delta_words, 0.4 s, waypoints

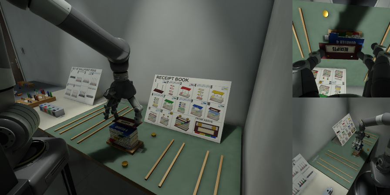R -101 305 575, 2 100 3, -85 0 52, 98, tips 0 -62 176, 30 95 177, 0 59 178, -30 108 170. Base. Camera 449, -1 35 94, 100 3 0

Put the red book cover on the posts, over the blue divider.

R left 22 down 7 near 1 cw 1 close 15t500514500i500500500m500479499r500501499 B500500500
